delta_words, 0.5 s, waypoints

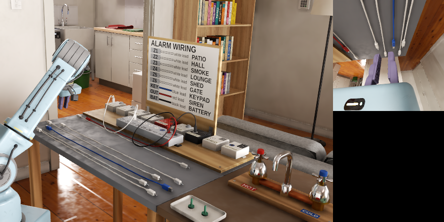R -423 444 1549, -21 97 15, -60 -1 -80, 17. Base. Camera 1344, 1 28 96, 100 -4 0

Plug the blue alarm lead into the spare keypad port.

R left 62 down 66 away 17 tipaway 4 cw 6 tipleft 3 B500500500
